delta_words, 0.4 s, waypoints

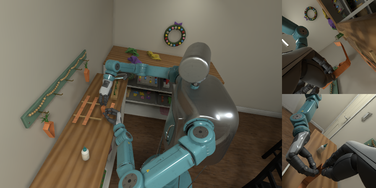R -123 630 673, -4 99 -11, -30 -11 -95, 0, tips 15 40 124, 21 51 126, 4 52 125. L -119 695 656, -90 6 44, -42 16 -89, 0, tips 15 -42 123, 20 -52 124, 3 -51 125. Base. Camera 825, 9 62 78, 99 -14 0

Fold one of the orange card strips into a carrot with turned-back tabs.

R right 1 down 15 away 4 tipnear 13 tipleft 4t501508498i500495498m500498498 L right 0t504467481i499524486m502515491 B500500500
